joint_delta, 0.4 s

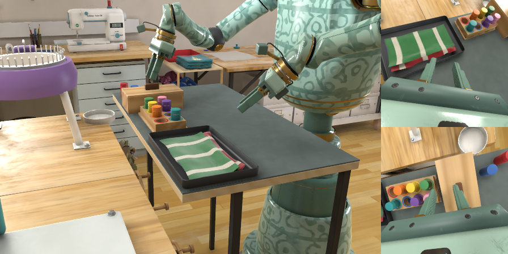R joints 45 26 -35 98 74 -121 77, 549 -207 127, 38 0 -93, 0 -100 0, 38. L joints 87 68 -117 135 32 -47 -103, 408 192 123, 58 -40 -71, -57 -82 -1, 39. Torso joints 414. Base. Camera 884 1049 427, -33 -87 -35, -94 35 1

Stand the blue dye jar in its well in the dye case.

R493554540476513546415502 L500500500500500499500500 B500500500
